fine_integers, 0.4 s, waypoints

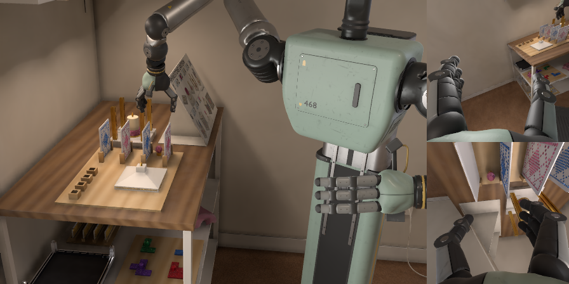R 104 -645 1013, -24 -25 -94, 55 -83 8, 85, tips 0 -56 145, 23 46 147, 0 47 147, -23 47 146. L 442 143 1118, 34 -92 -17, -90 -27 -35, 126, tips 0 76 145, 23 -74 147, 0 -74 147, -23 -74 147. Base. Camera 1161 422 1536, -73 -56 -40, -62 79 2
10372,-64527,101301,28142,8307,-4480,8517,0,-5577,14531,2303,4648,14658,0,4710,14667,-2303,4666,14648,44172,14344,111785,14541,-14671,15794,12610,0,7575,14485,2303,-7409,14653,0,-7409,14653,-2303,-7409,14653,0,0,0

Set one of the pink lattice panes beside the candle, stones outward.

11735,-58444,99264,28244,8263,-4604,5404,0,-4153,14537,2303,2774,14661,0,2838,14670,-2303,2816,14651,44164,14348,111806,14531,-14680,15805,12610,0,7576,14485,2303,-7410,14652,0,-7410,14652,-2303,-7410,14652,32,71,4
